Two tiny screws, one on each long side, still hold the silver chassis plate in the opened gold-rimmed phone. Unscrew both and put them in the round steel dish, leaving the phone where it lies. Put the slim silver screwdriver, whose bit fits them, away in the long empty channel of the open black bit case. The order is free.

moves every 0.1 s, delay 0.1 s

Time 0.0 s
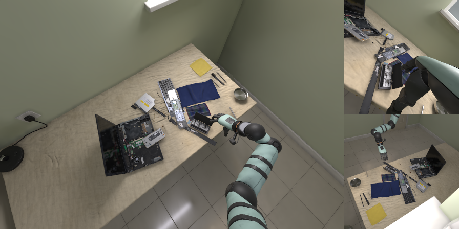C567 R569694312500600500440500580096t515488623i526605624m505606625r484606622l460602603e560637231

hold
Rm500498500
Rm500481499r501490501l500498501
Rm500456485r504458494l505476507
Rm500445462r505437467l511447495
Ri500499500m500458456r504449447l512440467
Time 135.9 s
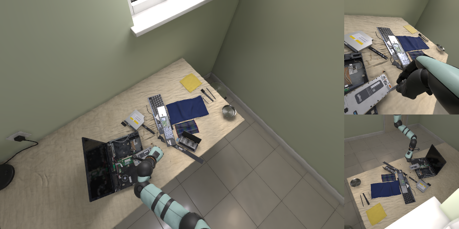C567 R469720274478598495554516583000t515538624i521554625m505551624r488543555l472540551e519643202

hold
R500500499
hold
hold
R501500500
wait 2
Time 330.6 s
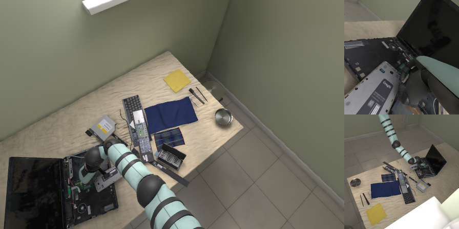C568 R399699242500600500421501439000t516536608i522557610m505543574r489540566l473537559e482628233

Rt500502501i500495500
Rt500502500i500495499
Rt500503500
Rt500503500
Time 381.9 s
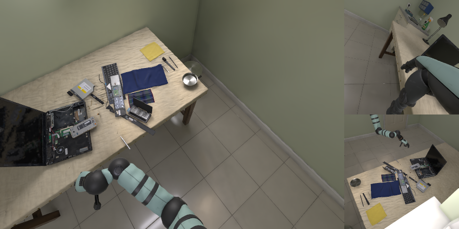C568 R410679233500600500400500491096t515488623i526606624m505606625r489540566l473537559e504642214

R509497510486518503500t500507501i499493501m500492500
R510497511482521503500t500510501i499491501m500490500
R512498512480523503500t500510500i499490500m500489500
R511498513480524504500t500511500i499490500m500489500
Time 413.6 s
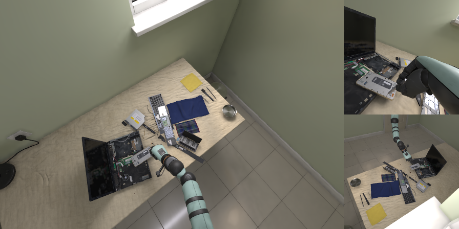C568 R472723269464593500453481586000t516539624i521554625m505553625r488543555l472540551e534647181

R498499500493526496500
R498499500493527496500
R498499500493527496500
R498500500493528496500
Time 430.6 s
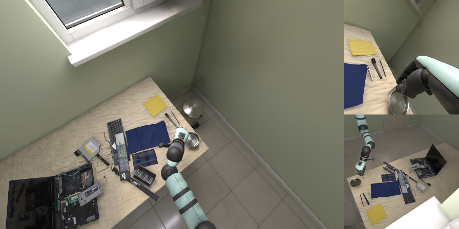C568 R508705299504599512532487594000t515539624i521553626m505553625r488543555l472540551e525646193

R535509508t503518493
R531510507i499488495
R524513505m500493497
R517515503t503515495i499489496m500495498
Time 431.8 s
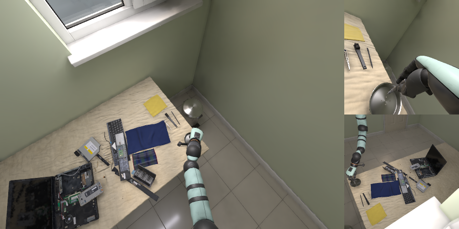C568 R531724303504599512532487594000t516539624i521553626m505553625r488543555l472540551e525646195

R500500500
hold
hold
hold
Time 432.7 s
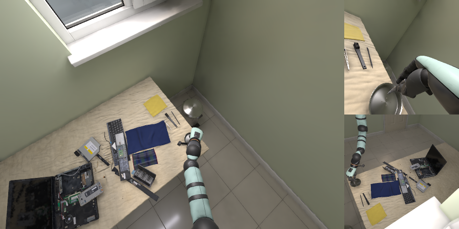C568 R531725305504599512532487594000t516539624i521553626m505553625r488543555l472540551e525646196

R500502500
R500503500
R500503499t502514495
Rt502516494i499489495m500495498
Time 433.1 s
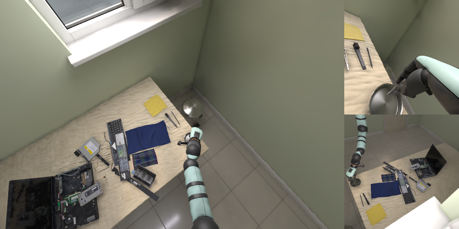C568 R531725305504599513532487594000t516539624i521553626m505553625r488543555l472540551e525646197

Rt503518493i499487495m500494497
hold
Rm500493497
hold
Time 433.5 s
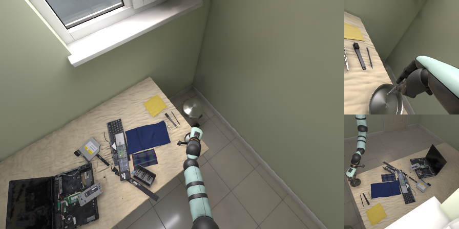C568 R530725305504599513532487594000t515539624i521553626m505553625r488543555l472540551e525646197

hold
R500502498
R500501498
R501500497
R501499497
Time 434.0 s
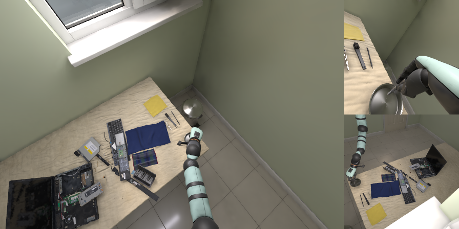C568 R531725305504599513532487594000t515539624i521553626m505553625r488543555l472540551e525646197

R501497498t502512496i499491496m500496498
R501495499
R502493500
R504492501
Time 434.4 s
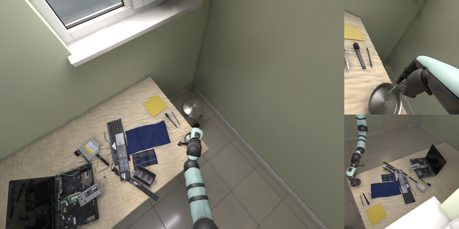C568 R531724304504599512532487594000t515539624i521553626m505553625r488543555l472540551e525646195

R504493502
R503496502
hold
R500498501
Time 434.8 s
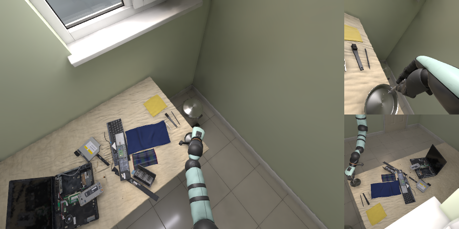C568 R533721305504599512532487594000t515539624i521553626m505553625r488543555l472540551e525646195

R500499500
hold
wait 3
R499500500
hold
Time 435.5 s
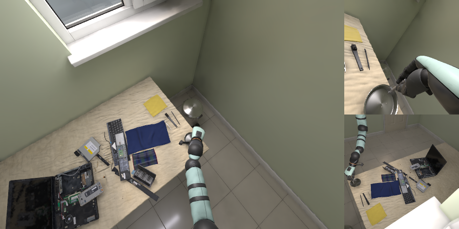C568 R533721305504599512532487594000t515539624i521553626m505553625r488543555l472540551e525646195

hold
hold
R497489499
R492478497
R485472494
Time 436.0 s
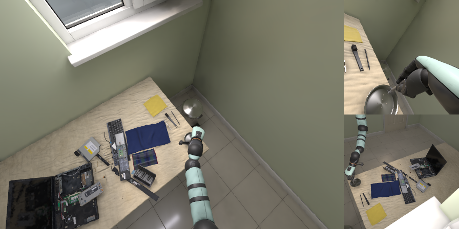C568 R532719305504599513532487594000t515539624i521553626m505553625r488543555l472540551e525646194

R478470492500501500500
R468477490t503513495i499490496
R459488488500501500500t503515494i499489495m500494497
R455492487t504517493i499488495
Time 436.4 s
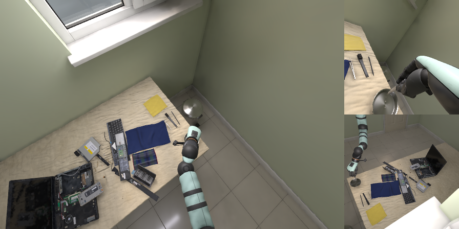C568 R522707301504599513533487593000t515539624i521553626m505553625r488543555l472540551e526646190

R455492487500501500500t503518493m500493496
R456492487499502500500
R455492487499502500500
R454492487
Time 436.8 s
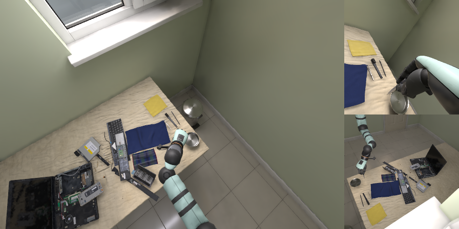C568 R502704295504599513535486593000t516539624i521553625m505553625r488543555l472540551e525646194

R456492487500501500500
R464493489
R473495492499501499500
R486498496t503515495i499489496m500495498
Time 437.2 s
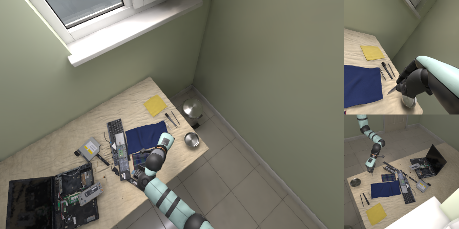C568 R484700290504599514537486592000t516539624i521553625m505553625r488543555l472540551e517645200

Rt502513496i499490496m500496498
Rt502512496
hold
hold
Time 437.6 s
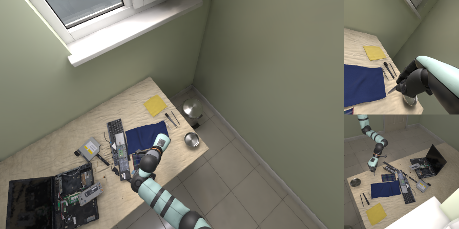C568 R480700288505599513537486592000t516539624i521553626m505553625r488543555l472540551e514645201

hold
B500502500
B501508500
B502517500
B503525500
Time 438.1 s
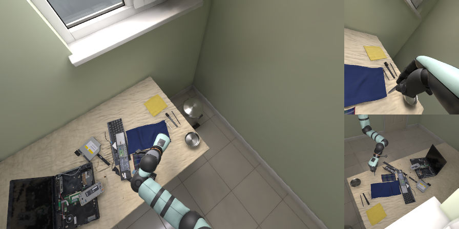C568 R479700288505599513537487592000t516539624i521553626m505553625r488543555l472540551e514645201

B504533500
B504541500
B505548500
B506553500
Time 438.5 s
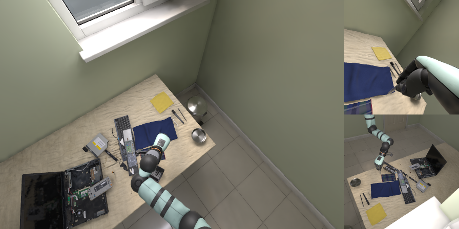C567 R483702289505599513536487592000t516539624i521553626m505553625r488543555l472540551e520648204

B507557501
B507562501
B507565500
B508568500
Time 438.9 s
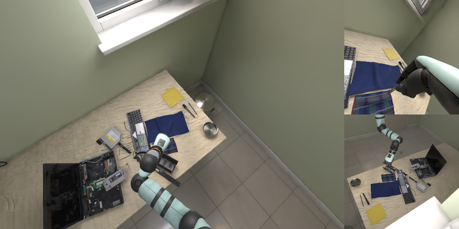C567 R486701293505599512538487592000t516539624i521553626m505553625r488543555l472540551e522646208

B508568500
B508568500
B507567500
B507564500
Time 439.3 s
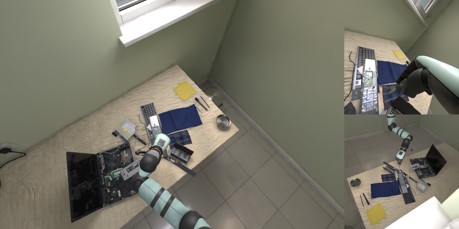C567 R482702290505599513536487592000t516539624i521553626m505553625r488543555l472540551e519647205

B507561500
B507557501
R500500500 B506552501
B505546500
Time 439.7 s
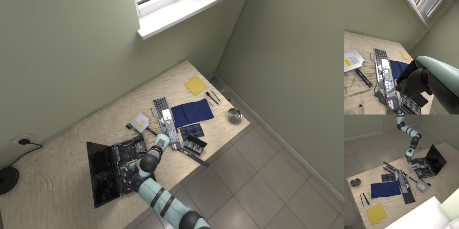C567 R484699295505599513536487592000t516539624i521553626m505553625r488543555l472540551e522645210

B504539500
B503531500
B503523500
B502515500
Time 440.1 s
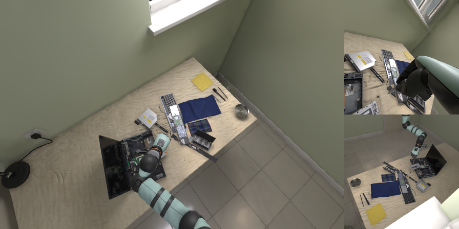C567 R478700292505599513537487592000t516539624i521553626m505553625r488543555l472540551e513646206

B501507500
hold
hold
hold
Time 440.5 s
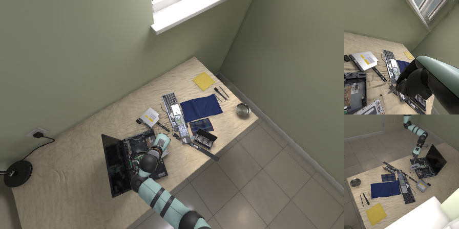C568 R483701289505599513537486592000t516539624i521553626m505553625r488543555l472540551e517647202

hold
R494505496
R487512492500499500500
R479517489500498500500
